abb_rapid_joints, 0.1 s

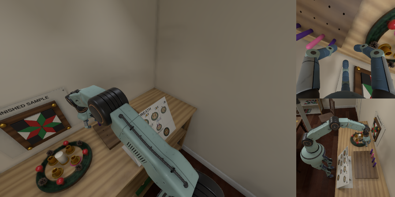R joints -7 52 59 -9 55 -71, 693 53 174, 18 -9 -98, 14 99 -7, 49, tips 0 -33 147, 28 16 147, -28 16 146. Torso joints 315. Base. Camera 30 148 782, 56 -57 -60, -71 -70 0
MoveAbsJ [-6.7,52.1,59.2,-8.6,54.6,-71.0], vmax, fine, tool0;
g_MoveTo 49.4;
Set_thumb [0.0,-33.0,147.0];
Set_index [28.4,16.3,146.6];
Set_middle [-27.9,16.2,146.4];
Set_torso [314.9];
Set_base [0.0,0.0,0.0];

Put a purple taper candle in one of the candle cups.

MoveAbsJ [-2.7,51.2,61.0,-11.4,49.6,-75.1], vmax, fine, tool0;
g_MoveTo 49.5;
Set_index [28.5,16.1,146.7];
Set_middle [-28.1,16.3,146.4];
Set_base [0.0,0.2,0.0];
